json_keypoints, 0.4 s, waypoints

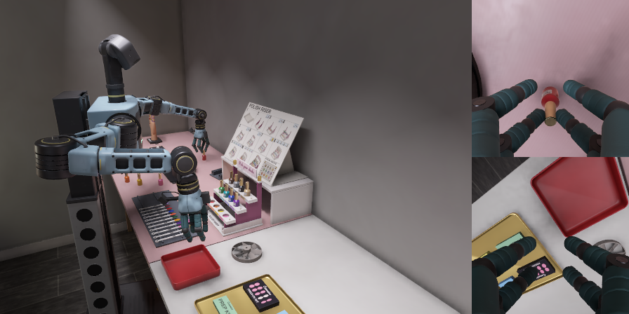R 265 -504 940, 12 -4 -99, 34 94 0, 28, tips 19 -22 131, 19 22 131, -19 22 131, -19 -22 131. L 452 598 823, 0 0 -100, 81 59 0, 26, tips 18 21 131, 19 -21 131, -19 -13 132, -19 13 132. Base. Camera 165 -1324 1458, 24 91 -33, 97 -26 -1
{"right": {"points": [250.7, -498.4, 1059.5, 256.6, -526.1, 940.5, 272.7, -481.2, 940.4], "thumb": [18.8, -22.0, 131.4], "index": [18.6, 22.0, 131.3], "middle": [-18.6, 21.6, 131.0], "ring": [-18.6, -22.0, 131.2]}, "left": {"points": [452.2, 598.1, 943.2, 470.8, 611.1, 823.2, 434.1, 584.1, 823.2], "thumb": [18.4, 20.7, 131.0], "index": [18.6, -21.2, 131.2], "middle": [-18.6, -12.7, 132.0], "ring": [-18.6, 13.2, 132.0]}, "base": [0.0, 0.0, 0.000]}

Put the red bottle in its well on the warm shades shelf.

{"right": {"points": [250.7, -498.5, 1059.5, 256.6, -526.2, 940.5, 272.7, -481.2, 940.4], "thumb": [18.8, -22.2, 131.4], "index": [18.6, 22.3, 131.4], "middle": [-18.6, 21.8, 131.6], "ring": [-18.6, -21.5, 131.6]}, "left": {"points": [441.9, 561.6, 983.6, 459.7, 575.8, 863.6, 424.8, 546.6, 863.6], "thumb": [18.4, 20.3, 131.1], "index": [18.6, -20.7, 131.2], "middle": [-18.6, -6.1, 129.9], "ring": [-18.6, 6.5, 129.0]}, "base": [0.1, 0.0, 0.000]}
